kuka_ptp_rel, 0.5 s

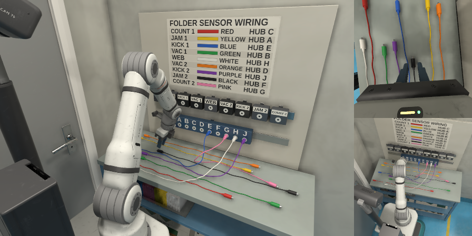R joints -17 28 111 32 40 -102, 524 226 55, -3 35 -93, 100 8 0, 24. Torso joints 464. Base. Camera -228 -434 671, 73 53 -43, 58 -82 -3

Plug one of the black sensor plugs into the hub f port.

PTP_REL {A1 -0.29, A2 3.26, A3 0.43, A4 2.14, A5 -3.14, A6 -2.90}
